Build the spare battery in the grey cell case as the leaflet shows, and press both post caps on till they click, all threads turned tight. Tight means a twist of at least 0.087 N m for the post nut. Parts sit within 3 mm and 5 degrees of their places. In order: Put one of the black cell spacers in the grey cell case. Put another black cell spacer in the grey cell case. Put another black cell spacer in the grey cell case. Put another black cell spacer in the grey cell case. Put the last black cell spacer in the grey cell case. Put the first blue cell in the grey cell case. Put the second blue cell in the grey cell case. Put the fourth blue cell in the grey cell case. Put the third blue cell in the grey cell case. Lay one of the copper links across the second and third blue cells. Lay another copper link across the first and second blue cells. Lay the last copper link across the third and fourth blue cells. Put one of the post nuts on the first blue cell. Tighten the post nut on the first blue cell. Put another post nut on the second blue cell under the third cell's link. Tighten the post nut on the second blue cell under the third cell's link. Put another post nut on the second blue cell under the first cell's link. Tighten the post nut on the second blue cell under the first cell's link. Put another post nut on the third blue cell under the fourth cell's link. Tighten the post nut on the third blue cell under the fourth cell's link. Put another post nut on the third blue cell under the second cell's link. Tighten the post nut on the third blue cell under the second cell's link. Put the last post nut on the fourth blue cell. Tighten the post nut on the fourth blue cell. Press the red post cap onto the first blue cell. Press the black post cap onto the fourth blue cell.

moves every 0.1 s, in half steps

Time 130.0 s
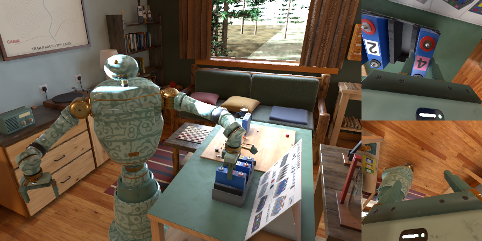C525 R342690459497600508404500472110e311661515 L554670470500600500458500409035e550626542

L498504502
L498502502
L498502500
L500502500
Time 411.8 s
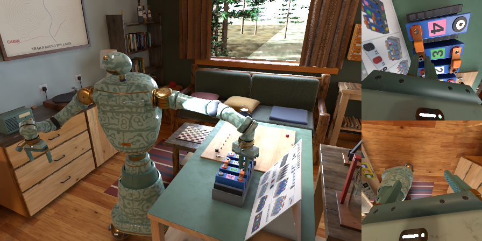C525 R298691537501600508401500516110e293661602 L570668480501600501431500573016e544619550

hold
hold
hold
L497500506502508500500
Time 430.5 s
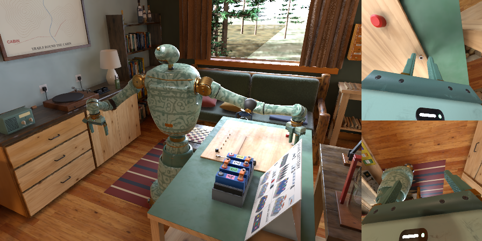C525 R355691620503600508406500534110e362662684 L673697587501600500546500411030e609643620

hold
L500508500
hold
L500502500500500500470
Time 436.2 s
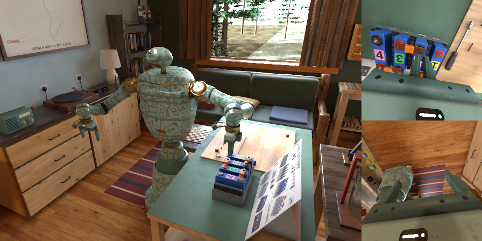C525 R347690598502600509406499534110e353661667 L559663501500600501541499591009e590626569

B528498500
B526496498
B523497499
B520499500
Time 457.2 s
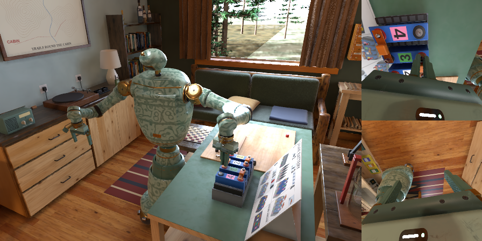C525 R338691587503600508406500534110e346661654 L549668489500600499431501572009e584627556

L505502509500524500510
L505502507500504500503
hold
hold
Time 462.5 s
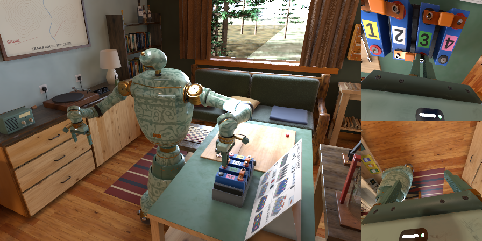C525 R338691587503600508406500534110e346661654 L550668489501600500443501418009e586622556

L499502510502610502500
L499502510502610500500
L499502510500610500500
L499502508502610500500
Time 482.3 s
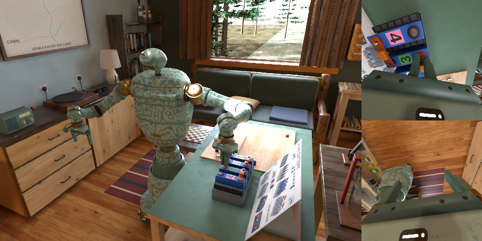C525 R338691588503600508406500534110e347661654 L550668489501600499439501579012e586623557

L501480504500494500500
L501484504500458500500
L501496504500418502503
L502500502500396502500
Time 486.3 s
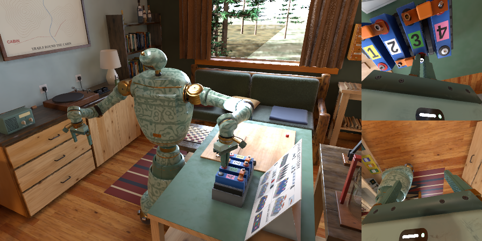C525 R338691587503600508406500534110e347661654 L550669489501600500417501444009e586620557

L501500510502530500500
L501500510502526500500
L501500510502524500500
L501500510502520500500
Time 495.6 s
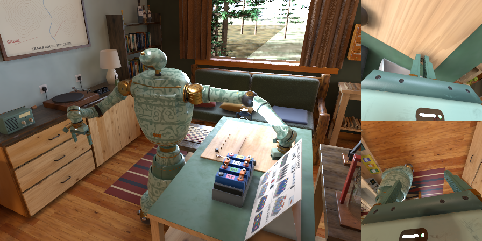C525 R338691587503600508406500534110e347661654 L628696514500600499600500493009e596614578

L499430504
L499418504
L501410504
L501410504e498502486
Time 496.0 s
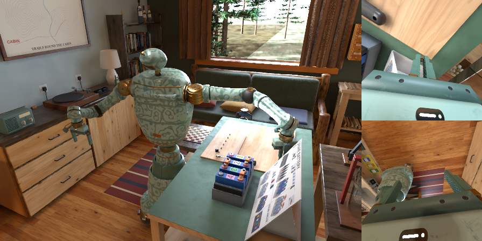C525 R338691588503600508406500534110e347661654 L628679514500600499600500494009e598611583

L501412504502500500500e495504479
L500412502e494506469
L498414502
L494420499500498500500
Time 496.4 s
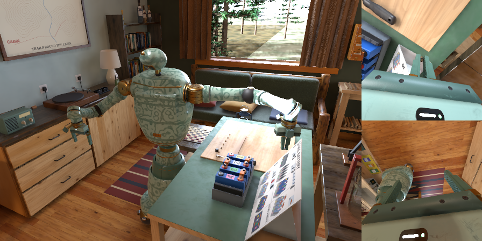C525 R338691588503600508406500534110e347661654 L628660514500600499600500494009e598611584

L485444492502492500500
L470466480502484500500
L445486461502472500500
L422500446500460500500
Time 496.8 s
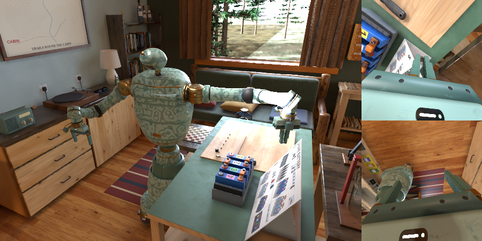C525 R338691588503600508406500534110e347661654 L622651509500600500600500506009e597611579

L405510435500450502500
L402514433500446502500
L398518428500446502500
L398518428500446502500
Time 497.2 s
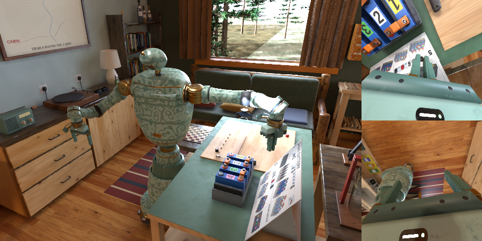C525 R338691588503600508406500534110e347661654 L602653494500600500591500542009e593612569

L398518428500444502500
L400518431498446500500
L398518430498444500500
L398518430500446500500
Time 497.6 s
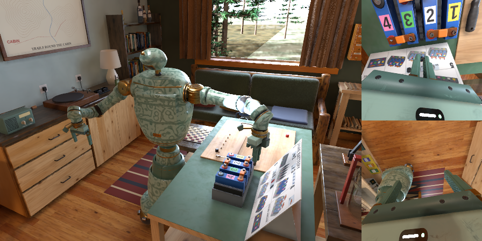C525 R338691588503600508406500534110e347661654 L580657478500600500567500574009e584615554

L411518440500454502500
L429520455498462500500e428502430
L455526474498474500500
L475528487498484500500
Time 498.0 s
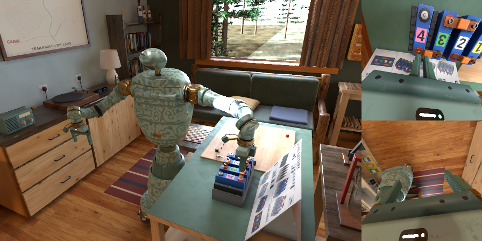C525 R338691588503600508406500534110e347661654 L565661467500600500544500590009e574615543

L490522497
hold
hold
hold
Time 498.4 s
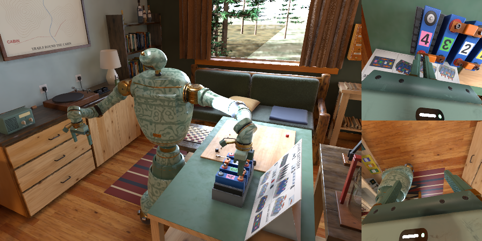C525 R338691588503600508406500534110e347661654 L563664466500600500542500591009e573616542

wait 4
L501500506
hold
L501500506
hold
hold
hold
L499500504
L502500502
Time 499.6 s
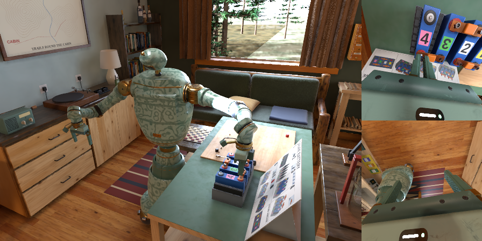C525 R338691588503600508406500534110e347661654 L564664466500600500542500591009e573616542

L502502502
L502506502498500498500
L499510504
L499510506500500500500
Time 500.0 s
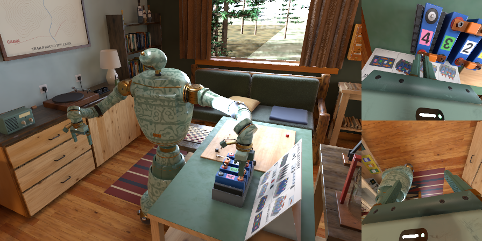C525 R338691588503600508406500534110e347661654 L564665466501600500542500591009e573617542

L499510506
L499508506
L499506506
L501504506
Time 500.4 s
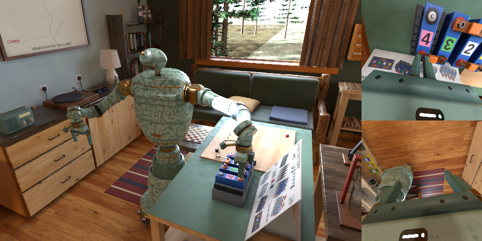C525 R338691588503600508406500534110e347661654 L564666466501600500542500591009e573617542

L501504506
L501504506
L499504506
L499504504
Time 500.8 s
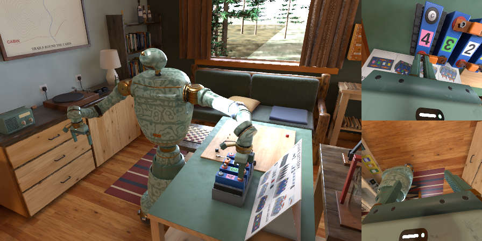C525 R338691588503600508406500534110e347661654 L564667466501600500542500591009e573617542

L499504504
L499504506
hold
L499504506
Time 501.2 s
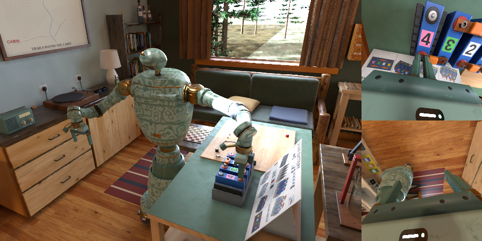C525 R338691588503600508406500534110e347661654 L564667466501600500542500591009e573618542

hold
L499506506
L499500506
hold
R501500504
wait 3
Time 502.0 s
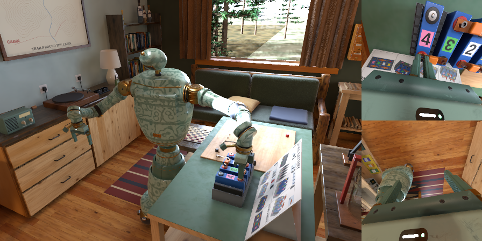C525 R338691588503600508406500534110e346661654 L564667466501600500542500591009e573618542

L499500506500544500500
L499500506500586500500
L499500506498604502500
L499500506498608502500
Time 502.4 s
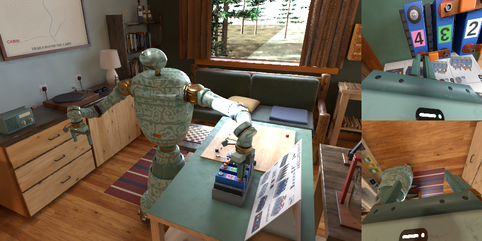C525 R338691587503600508406500534110e346661654 L564668466500600500580500560009e573619542

L501500506498608500500
L499500506500608500500
L499500506500606500500
L499500506498608500500
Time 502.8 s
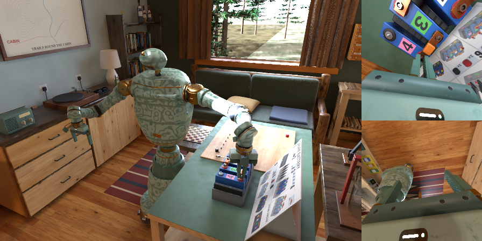C525 R338691588503600508406500534110e346661654 L564668466500600500599500487009e572620542

L499500506498608500500
L499500506498608500500
L499500506498608500500
L501500506498608500500e471504476
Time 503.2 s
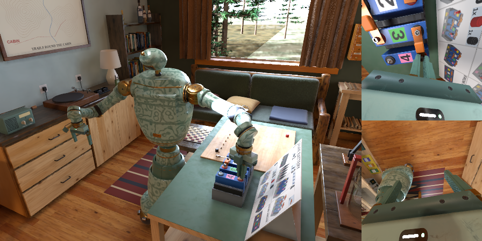C525 R338691588503600508406500534110e346661654 L564668466499600500561500421009e572622542

L501500506500608500500
L501500506498606500500
L501500506498606500500
L501500508498608500500
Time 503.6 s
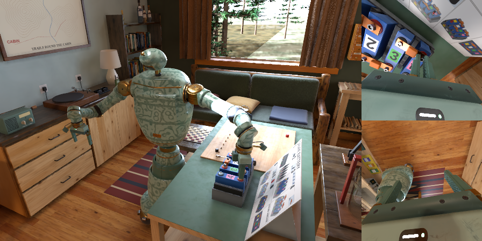C525 R338691588503600508406500534110e346661654 L564668466499600501487500401009e571623541

L501500506498608500500
L501500506498606500500
L501500506498606500500
L501500506498606500500
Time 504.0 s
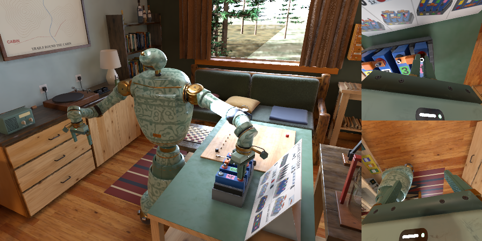C525 R338691588503600508406500534110e346661654 L564668466500600501421500439009e570625541

L501500508498608500500
L501500508498608500500
L501500506498608500500e471502478
L501500506500606500500
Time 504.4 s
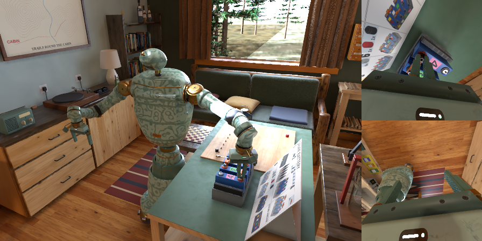C525 R338691588503600508406500534110e346661654 L564668466500600501401500513009e570626541

L501500506498606500500
L501500506498600500500
L501496506498562500500
L501494506500524500500
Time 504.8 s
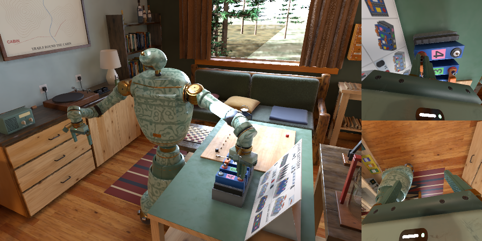C525 R338691588503600508406500534110e346661654 L564668466500600501430500571009e569627540

hold
hold
L499500508
hold
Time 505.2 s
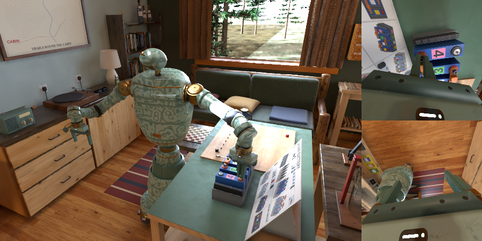C525 R338691588503600508406500534110e346661654 L564668466500600501431500573009e569627540

hold
hold
L499500508500500500510
L499500508500500500503
hold
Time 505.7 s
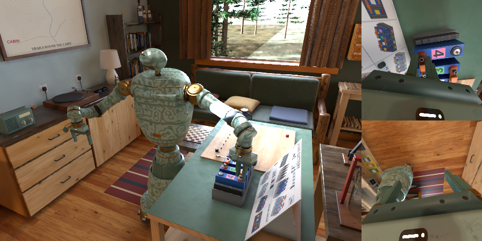C525 R338691588503600508406500534110e346661654 L564668466501600501431500572017e569627540

L501490506
L503478506498496502500
L501480508498464502500
L501492508500424500504
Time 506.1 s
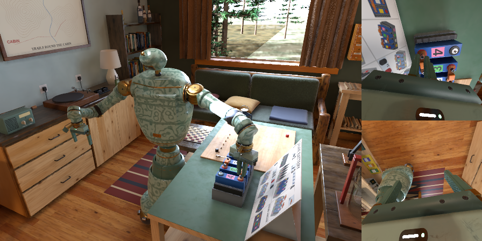C525 R338691588503600508406500534110e346661654 L564665466500600501424500565012e570626540

L499500506500400500500
L497502506500394500500
L499500508500392502500
L501500508500392502500
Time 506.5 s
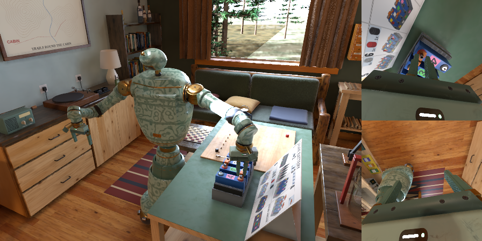C525 R338691588503600508406500534110e346661654 L564665466500600501400500496016e570624540

L499502506500394500500
L499502506500392500500
L499500506500392500500
L501500506500394502500
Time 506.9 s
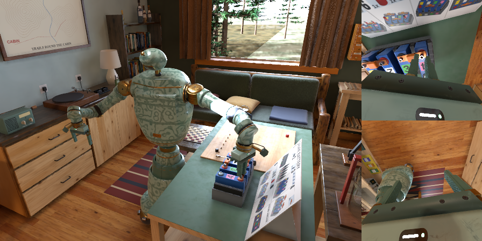C525 R338691588503600508406500534110e346661654 L564665466500600501431500427016e571623541

L499500506500394502500
L499500506500394500500
L499500506500394500500
L499500506500392500500
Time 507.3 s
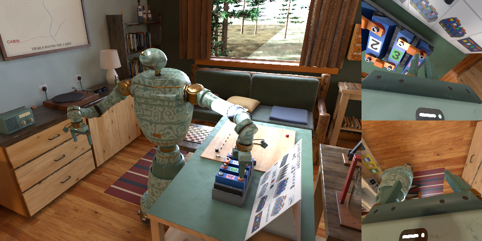C525 R338691588503600508406500534110e346661654 L564665466499600500502500400016e572621541

L499500506500394502500
L499500506500394502500
L499502506502392502500
L499502506502392500500
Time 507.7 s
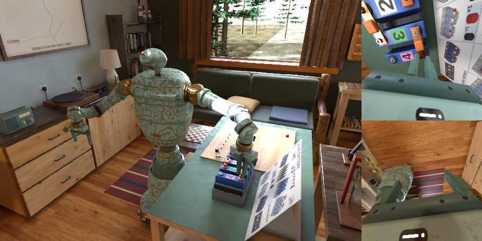C525 R338691588503600508406500534110e346661654 L564665466499600500571500430016e572620542

L499500506500394500500
L499500506500396500500
L501508506500422500500
L501514506500458500500
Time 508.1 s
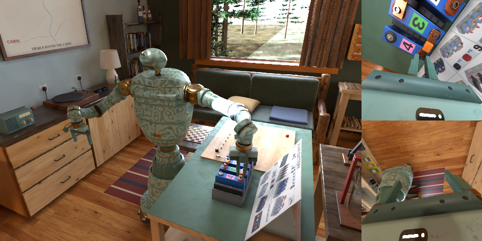C525 R338691588503600508406500534110e346661654 L564665466500600499600500492016e572619542

L499514506500484502500
hold
hold
L501500506500500500484
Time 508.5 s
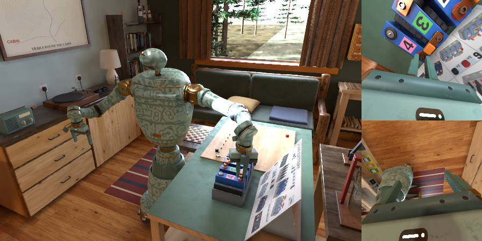C525 R338691588503600508406500534110e346661654 L564667466499600500600501500016e573620542

hold
hold
hold
L499502506498504500500
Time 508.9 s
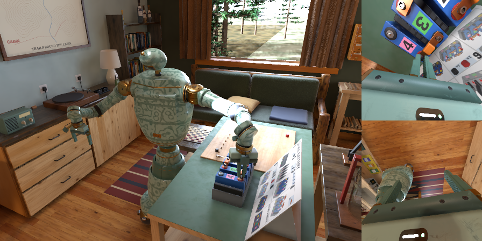C525 R338691588503600508406500534110e346661654 L564667466500600500600500499009e573620542

L499502506498536500500
L499500506500578500500e469502476
L499500506500602500500
L499500506498606500500
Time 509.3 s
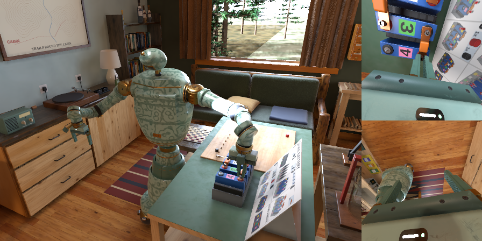C525 R338691587503600508406500534110e346661654 L564667466500600500584500446009e573620542

L499500506498608500500
L499500506500608500500
L499500506500608500500
L499500506498608500500
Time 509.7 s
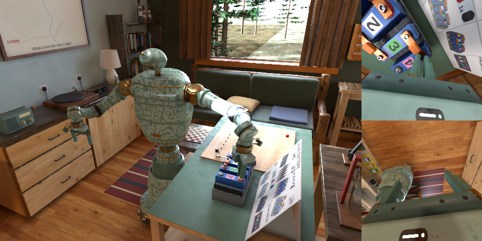C525 R338691587503600508406500534110e346661654 L564667466499600501522501402009e572622541

L499500506498608500500
L501500508498610502500
L499500506498608502500
L499500506498608500500
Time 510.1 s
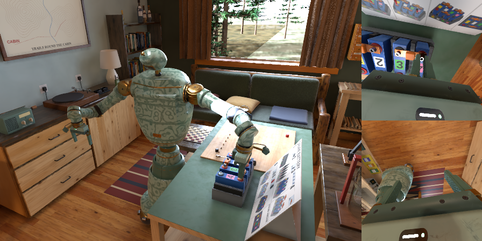C525 R338691588503600508406500534110e346661654 L564667466499600501446500416009e571623541

L499500506498608500500e469502476
L501500508498608500500
L501500508498608500500
L501500508498608500500
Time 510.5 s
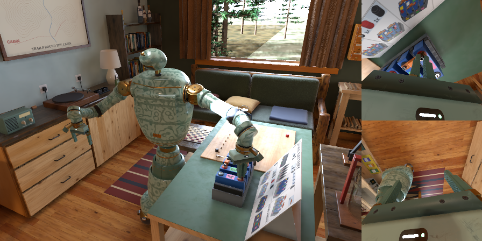C525 R338691588503600508406500534110e346661654 L564667466500600501402500479009e571624541

L501500506498606500500
L501500506500608500500
L501500506500608500500
L501500508498606500500
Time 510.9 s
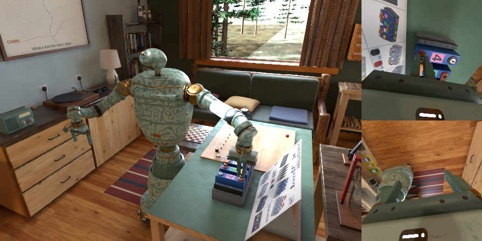C525 R338691588503600508406500534110e346661654 L564667466500600501417500555009e569626540

L501500508498574500500
L501500508500530500510
L501500506500506500504
hold
